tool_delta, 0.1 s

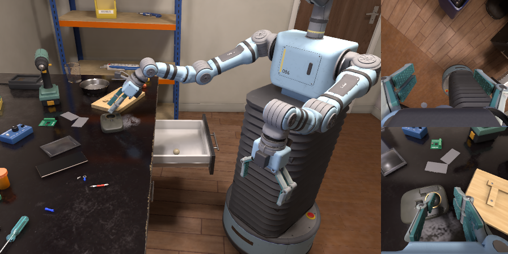R -301 545 1069, -66 75 -6, -10 0 100, 41. L 226 535 591, 0 100 0, -66 0 75, 120. Camera 1355, 2 51 86, 100 -5 0

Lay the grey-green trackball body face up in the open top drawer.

R492499516501501500500 L500500500
